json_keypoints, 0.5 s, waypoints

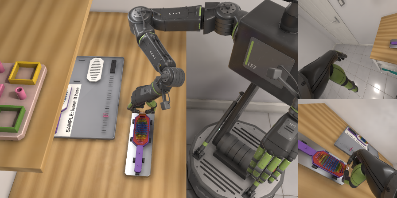R 443 -262 61, 0 0 -100, 65 -76 0, 9, tips 18 29 107, 18 63 108, 6 43 70, -10 41 62, -21 39 56. L 464 201 351, 0 0 -100, -100 0 0, 96, tips 15 12 123, 21 -106 124, 4 -106 125, -13 -107 122, -28 -104 102. Base. Camera 938 279 1087, -43 -44 -79, -70 71 -1
{"right": {"points": [442.9, -261.1, 181.2, 433.5, -250.4, 61.2, 452.5, -272.6, 61.3], "thumb": [17.5, 28.8, 106.6], "index": [18.2, 62.6, 107.9], "middle": [6.3, 43.5, 69.7], "ring": [-9.6, 41.3, 62.0], "little": [-21.5, 39.4, 56.2]}, "left": {"points": [463.9, 201.2, 471.3, 405.6, 201.1, 351.5, 521.6, 201.2, 351.2], "thumb": [15.0, 12.0, 123.1], "index": [21.1, -105.6, 124.2], "middle": [4.0, -106.2, 125.3], "ring": [-12.5, -106.9, 121.5], "little": [-28.1, -104.4, 102.2]}, "base": [0.0, 0.0, 0.000]}

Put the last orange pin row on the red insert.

{"right": {"points": [442.9, -261.8, 177.2, 434.3, -251.9, 57.2, 451.3, -271.9, 57.2], "thumb": [17.4, 30.3, 105.2], "index": [18.6, 59.8, 106.6], "middle": [6.3, 43.5, 69.6], "ring": [-9.7, 41.2, 62.2], "little": [-21.3, 39.4, 56.2]}, "left": {"points": [463.9, 201.2, 471.3, 405.5, 201.1, 351.4, 521.5, 201.1, 351.1]}}
